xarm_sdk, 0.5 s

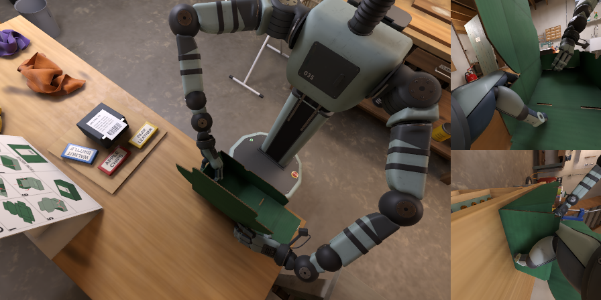R 498 -100 20, 58 8 -81, -13 99 0, 36, tips 11 21 104, 17 66 105, 3 72 105, -11 66 102. L 533 126 27, -32 -67 -67, -65 67 -36, 75, tips 16 2 103, 18 -81 106, 3 -89 105, -11 -90 102. Base. Camera 726 71 805, -40 -22 -89, -65 75 11
right.set_servo_cartesian([497.9, -100.4, 20.1, 180.0, 36.0, -172.5])
right.set_gripper_position(376)
right.move_thumb(10.6, 20.6, 103.5)
right.move_index(17.3, 66.2, 104.5)
right.move_middle(3.4, 71.6, 105.2)
right.move_ring(-10.9, 66.3, 102.4)
left.set_servo_cartesian([532.7, 126.2, 26.9, -152.1, -40.4, -154.5])
left.set_gripper_position(789)
left.move_thumb(15.6, 2.4, 103.4)
left.move_index(17.6, -80.7, 106.2)
left.move_middle(3.1, -89.3, 105.0)
left.move_ring(-10.9, -89.9, 102.4)
base.move(0.0, 0.0, 0.0)

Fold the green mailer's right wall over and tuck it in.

right.set_servo_cartesian([501.9, -110.2, 23.6, 179.9, 36.8, -172.2])
right.set_gripper_position(216)
right.move_thumb(14.7, 43.3, 96.4)
right.move_index(17.4, 55.0, 103.5)
right.move_middle(3.4, 61.7, 103.4)
right.move_ring(-9.9, 62.4, 101.4)
left.set_servo_cartesian([533.0, 125.2, 20.8, -151.9, -40.2, -155.0])
left.set_gripper_position(794)
left.move_thumb(5.6, 5.5, 102.4)
left.move_index(18.4, -74.9, 107.0)
left.move_middle(3.1, -89.4, 105.0)
left.move_ring(-10.8, -89.7, 102.5)
base.move(0.0, -0.1, 0.0)
